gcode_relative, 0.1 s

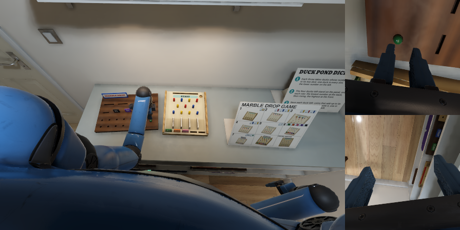R 235 -438 127, 0 0 -100, 82 58 0, 94. L 485 297 78, -1 -1 -100, 95 31 -1, 26. Base. Camera 94 20 876, 48 15 -87, 30 -95 0

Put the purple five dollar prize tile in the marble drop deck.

T2 G91 G1 X1.9 Y22.4 Z-1.3
